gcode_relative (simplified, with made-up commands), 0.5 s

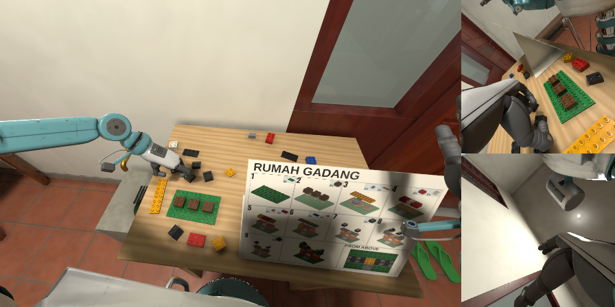R 376 -241 431, 90 22 38, -44 54 72, 96, tips 15 -12 123, 21 106 124, 4 106 125. L 424 244 82, 0 0 -100, -11 99 0, 26, tips 17 -19 106, 16 -76 108, 6 -44 74. Base. Head 10 52. Camera 153 14 584, 61 10 -78, 17 -99 0

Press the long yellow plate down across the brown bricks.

T2 G91 G1 X0.0 Y0.0 Z0.0 A0.0 B0.0 C0.0 S26.2
M100 (base) -24.2 33.7 3.3
